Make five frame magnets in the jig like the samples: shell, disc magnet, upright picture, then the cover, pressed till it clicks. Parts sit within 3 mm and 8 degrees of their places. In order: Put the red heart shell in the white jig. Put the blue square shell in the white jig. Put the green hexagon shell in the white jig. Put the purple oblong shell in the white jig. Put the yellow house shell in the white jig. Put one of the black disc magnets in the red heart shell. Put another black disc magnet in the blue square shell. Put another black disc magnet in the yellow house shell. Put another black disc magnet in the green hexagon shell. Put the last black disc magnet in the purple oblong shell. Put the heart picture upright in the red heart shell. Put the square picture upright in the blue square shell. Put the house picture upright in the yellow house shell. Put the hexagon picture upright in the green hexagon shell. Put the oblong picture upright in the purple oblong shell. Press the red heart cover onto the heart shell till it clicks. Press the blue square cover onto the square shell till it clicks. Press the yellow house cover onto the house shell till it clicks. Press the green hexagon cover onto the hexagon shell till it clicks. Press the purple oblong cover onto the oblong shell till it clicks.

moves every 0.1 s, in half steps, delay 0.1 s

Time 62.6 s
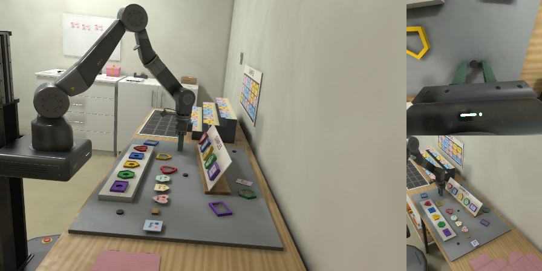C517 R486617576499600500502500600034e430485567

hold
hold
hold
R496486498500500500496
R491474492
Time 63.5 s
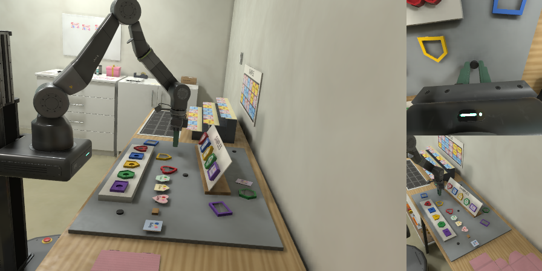C517 R479610569500600500502500600019e425479563

R420476412
R419482411
R417490412
R419496414
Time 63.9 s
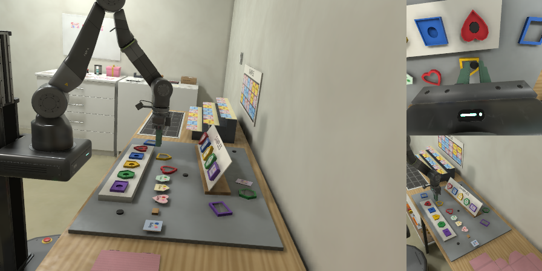C517 R463605550500600501501499600019e413470552

R428502422
R439506433
R458510454
R475512474
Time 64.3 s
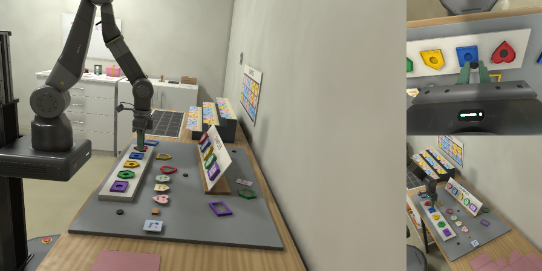C517 R448606535500600501501499600019e407466544

R490508490
hold
hold
hold
hold
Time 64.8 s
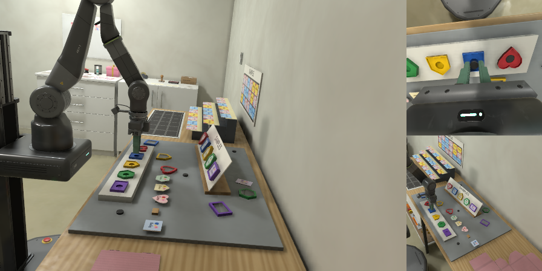C517 R446608533499600500501500600019e407466543

hold
R500500500
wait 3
R498508501
R498516501
R499518498
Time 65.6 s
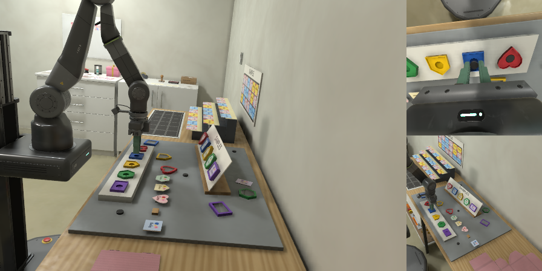C517 R446608533499600500501500600019e408466543

R499512498499498498510
R499506498499500498505
R498502501
hold
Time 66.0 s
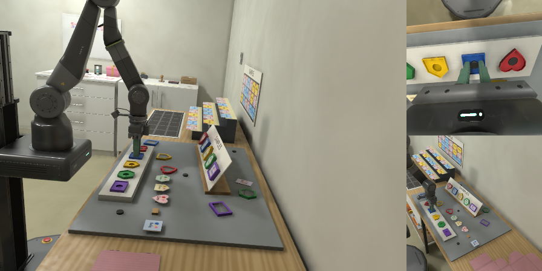C517 R446611533500600500500500600019e411468543

hold
hold
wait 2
R502484499
R511472494500500500510
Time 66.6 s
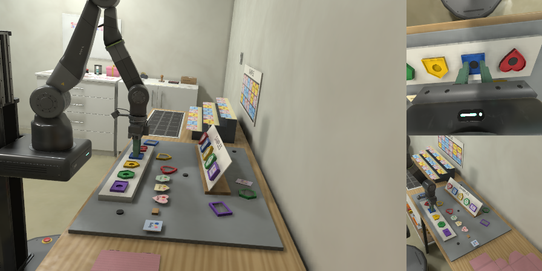C517 R446611533500600500501500600024e411468544

R543472480
R576480464
R605488453
R617494446
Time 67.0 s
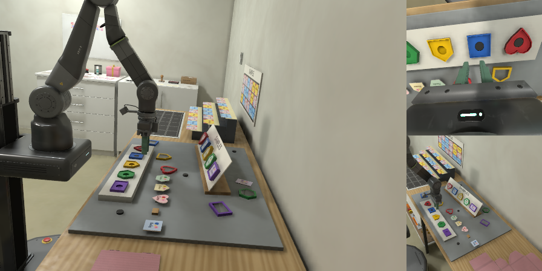C517 R458606527500600500501500600033e411467541

R622504442
R620512443
R608518450
R590520459
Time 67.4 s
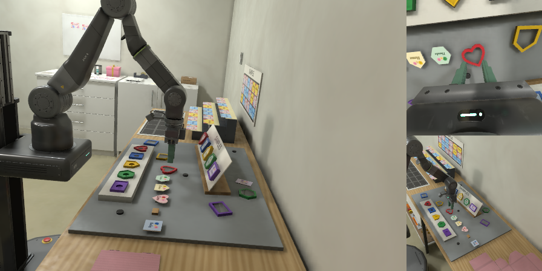C517 R484607515499600500501500600034e426476534

R559520472
R533516484
R514508495
hold
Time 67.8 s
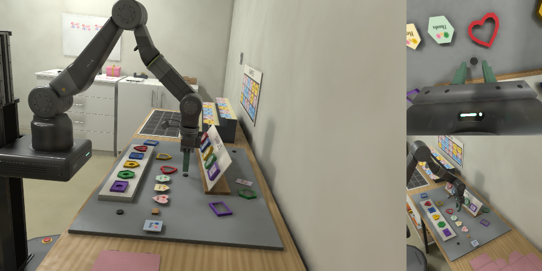C517 R496611510499600500501500600034e436484531

hold
R498498501500502500500
hold
R498506501
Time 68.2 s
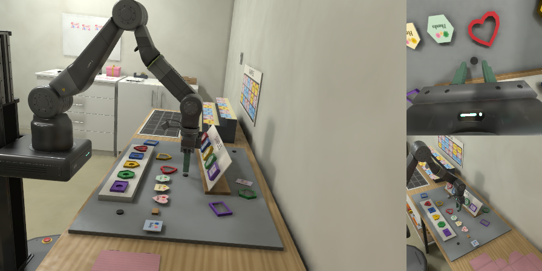C517 R496611510500600500502500600034e437484531

R498520501
R498526501
R497522500
R497512500
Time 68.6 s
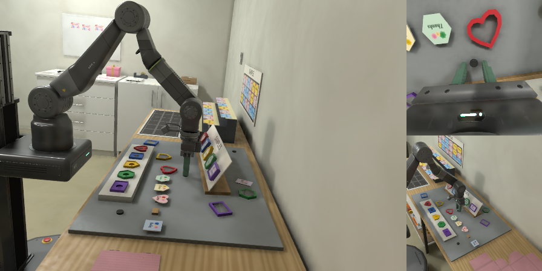C517 R496616510499600500502500600034e439486531

hold
hold
R498498501500500500482
hold
hold
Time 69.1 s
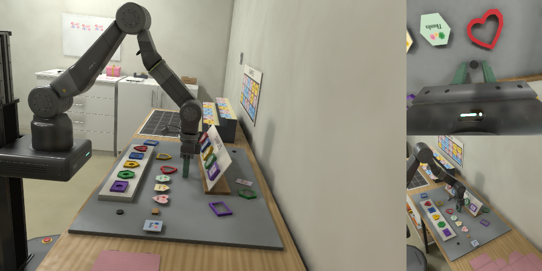C517 R496617510499600500502500600034e440487530

hold
hold
hold
R497486500502500499495
R487472500
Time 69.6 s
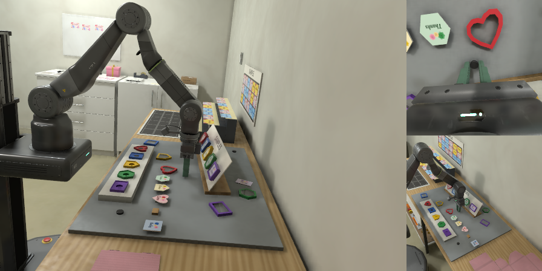C517 R496617510499600500502500600019e440487530

R457464500
R424464500
R397466501498498501500
R383470502498498501500
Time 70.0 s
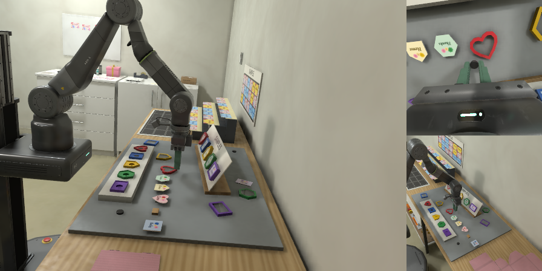C517 R485609510500600500501500600019e432480530

R376478502
R376486502
R388494502
R406500502
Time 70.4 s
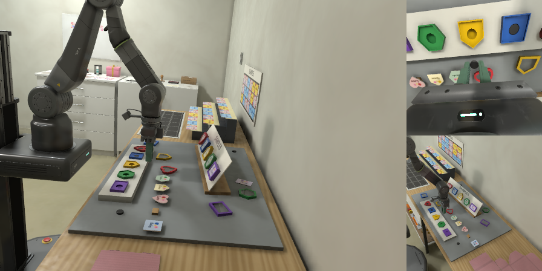C517 R459605510500600500501500600019e415469531

R433506501
R460508500500498500500
R483506501
R496502501
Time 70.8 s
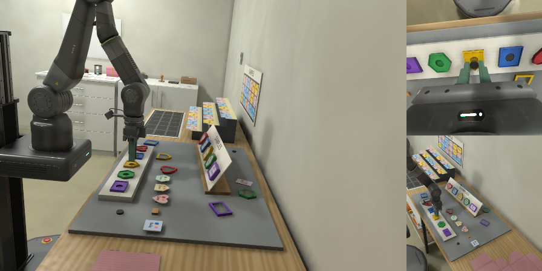C517 R446607511500600500500500600019e408466531

hold
hold
R500508500
R500516500
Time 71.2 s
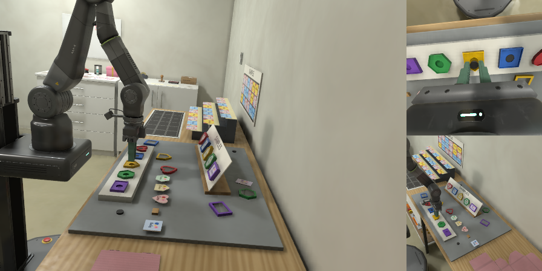C517 R446607511500600500500500600019e409466531

R500518500
R498512501500500500510
R498506501500500500504
hold
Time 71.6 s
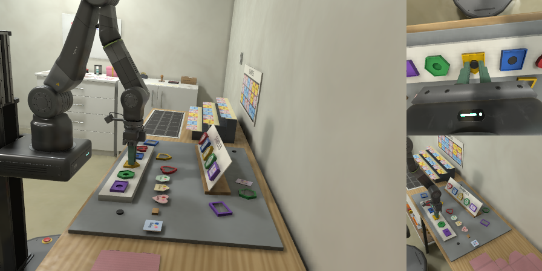C517 R446610511500600500500500600020e412468531

hold
hold
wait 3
R499486498
R500474490500502500511
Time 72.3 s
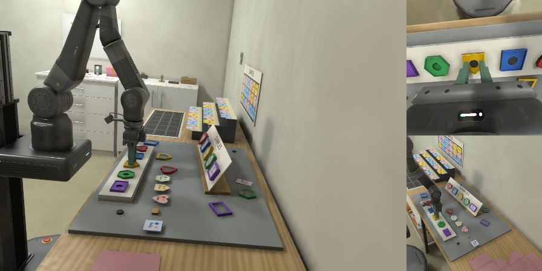C517 R446610511500600500500500600023e413468531

R502472460500504500500
R505478428500506500500
R509484400500506500500
R509488387500508500500
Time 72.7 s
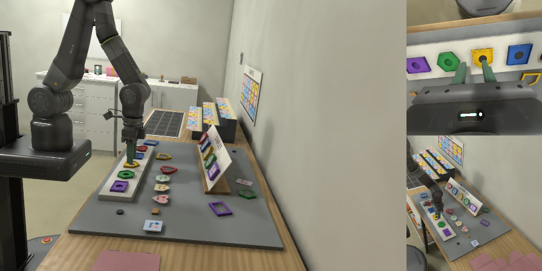C517 R447605503500600500502500600034e408466527

R511492383500510500500
R513496382497510500500
R513504382497508500500
R511508383498508501500
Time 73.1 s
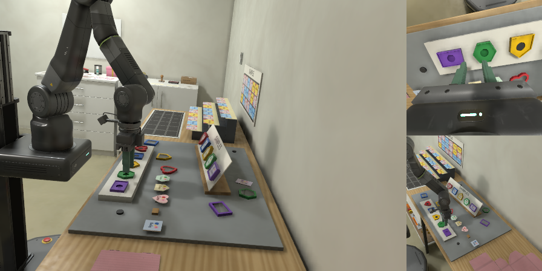C517 R450604478500600501509499600034e411469514

R510514384498508501500
R511518386497508500500
R509522397499508498500
R507522414500508500500
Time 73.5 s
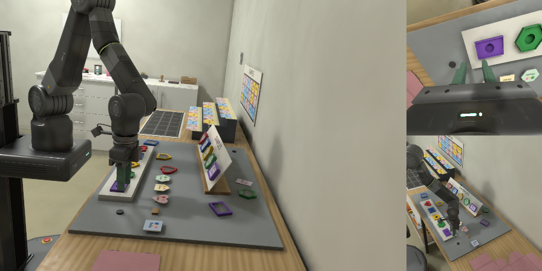C517 R452607453500600500515500599034e416477499

R505518444
R502514470497502500500
R500506490
hold
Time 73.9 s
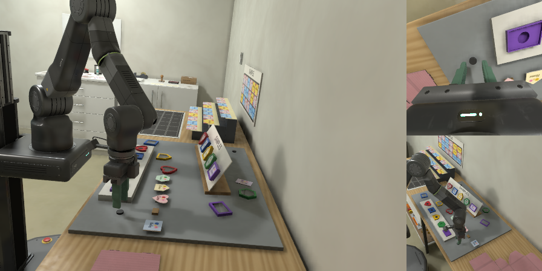C517 R454611439500600500519500598034e419483490

hold
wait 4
R498498504
hold
hold
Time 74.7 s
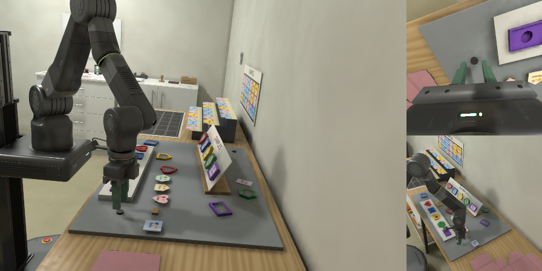C517 R454611439500600500519500598034e419483490

hold
R498512501
R500526500
R500526500
R500516503
